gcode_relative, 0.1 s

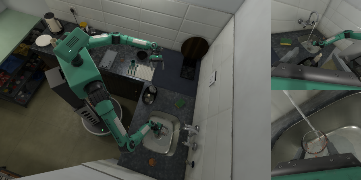R 492 -656 801, 60 -60 -53, -79 -56 -27, 59. L 648 -172 1174, -32 -88 -35, -93 22 30, 110. Base. Camera 79 -659 2223, 24 35 -91, 86 -51 4

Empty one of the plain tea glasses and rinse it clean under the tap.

T1 G91 G1 X12.5 Y-13.4 Z-1.6 A-0.3 B0.6 C0.3 S49.6
